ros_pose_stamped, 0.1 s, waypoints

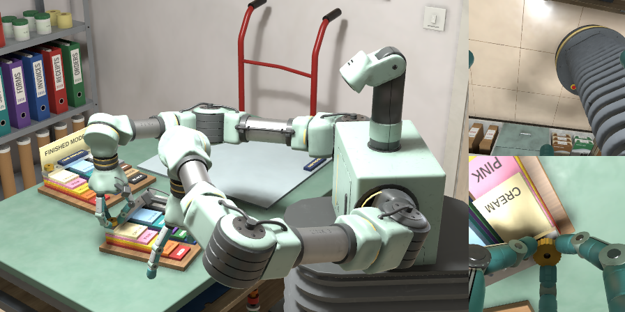R 637 -231 923, 0 0 -100, 99 10 0, 21, tips 0 -19 145, 18 8 145, -15 10 145. L 428 150 1049, 0 0 -100, 0 -100 0, 142, tips 0 82 147, 71 -41 147, -71 -41 147. Base. Camera 369 1353 1840, -2 -90 -43, -100 3 -1
right_pose: {position: {x: 0.6368, y: -0.2306, z: 0.9228}, orientation: {x: -0.670, y: -0.742, z: 0.002, w: 0.001}}
right_gripper: {position: 0.0214}
right_thumb: {thumb_x: 0.0000, thumb_y: -0.0188, thumb_z: 0.1452}
right_index: {index_x: 0.0177, index_y: 0.0075, index_z: 0.1454}
right_middle: {middle_x: -0.0148, middle_y: 0.0102, middle_z: 0.1452}
left_pose: {position: {x: 0.4285, y: 0.1504, z: 1.0491}, orientation: {x: -1.000, y: 0.000, z: 0.001, w: 0.000}}
left_gripper: {position: 0.1421}
left_thumb: {thumb_x: 0.0000, thumb_y: 0.0820, thumb_z: 0.1466}
left_index: {index_x: 0.0711, index_y: -0.0410, index_z: 0.1465}
left_middle: {middle_x: -0.0711, middle_y: -0.0410, middle_z: 0.1465}
base: {forward: 0.0000, left: 0.0000, turn_left: 0.000}

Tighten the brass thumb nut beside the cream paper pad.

right_pose: {position: {x: 0.6365, y: -0.2303, z: 0.9239}, orientation: {x: -0.672, y: -0.741, z: 0.001, w: 0.001}}
right_gripper: {position: 0.0067}
right_thumb: {thumb_x: 0.0000, thumb_y: -0.0158, thumb_z: 0.1437}
right_index: {index_x: 0.0117, index_y: 0.0065, index_z: 0.1435}
right_middle: {middle_x: -0.0109, middle_y: 0.0062, middle_z: 0.1432}
left_pose: {position: {x: 0.4281, y: 0.1503, z: 1.0493}, orientation: {x: -1.000, y: 0.000, z: 0.000, w: 0.000}}
base: {forward: 0.0004, left: 0.0006, turn_left: 0.000}
